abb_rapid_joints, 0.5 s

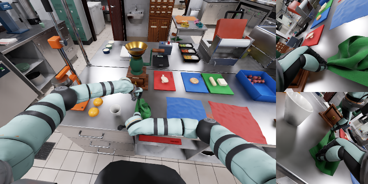R joints 53 13 -82 92 45 -105 130, 398 50 873, 5 0 -100, 100 -5 5, 0, tips 13 38 105, 20 41 105, 4 37 105. L joints 65 31 -78 67 76 -41 25, 569 51 903, 0 0 -100, -75 67 0, 0, tips 11 -34 105, 16 -44 106, 4 -36 104. Torso joints 359. Base. Head 6 46. Camera 89 9 1489, 67 7 -74, 10 -100 0
T_ROB_R: MoveAbsJ [53.3,12.8,-82.1,92.4,44.8,-105.3,130.4], vmax, fine, tool0;
T_ROB_R: g_MoveTo 0.0;
T_ROB_R: Set_thumb [12.6,38.2,104.8];
T_ROB_R: Set_index [20.1,40.5,105.0];
T_ROB_R: Set_middle [3.9,37.1,105.1];
T_ROB_L: MoveAbsJ [65.0,30.5,-77.7,67.0,76.1,-40.6,24.7], vmax, fine, tool0;
T_ROB_L: g_MoveTo 0.0;
T_ROB_L: Set_thumb [11.1,-33.8,105.1];
T_ROB_L: Set_index [15.7,-44.3,106.0];
T_ROB_L: Set_middle [4.0,-36.0,104.2];
Set_torso [358.7];
Set_base [0.0,0.0,0.0];
Set_head [5.6,45.8];

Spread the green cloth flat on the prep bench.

T_ROB_R: MoveAbsJ [52.0,16.3,-82.6,97.1,44.8,-106.9,131.7], vmax, fine, tool0;
T_ROB_R: Set_thumb [13.7,49.1,100.8];
T_ROB_R: Set_index [17.0,31.8,101.1];
T_ROB_R: Set_middle [4.0,34.9,104.0];
T_ROB_L: MoveAbsJ [65.6,28.4,-77.9,66.1,74.7,-41.3,27.0], vmax, fine, tool0;
T_ROB_L: Set_thumb [14.9,-53.7,97.3];
T_ROB_L: Set_index [16.4,-30.1,100.0];
T_ROB_L: Set_middle [4.2,-32.4,101.8];
Set_torso [357.8];
Set_base [0.0,-0.1,0.0];
Set_head [5.7,45.8];
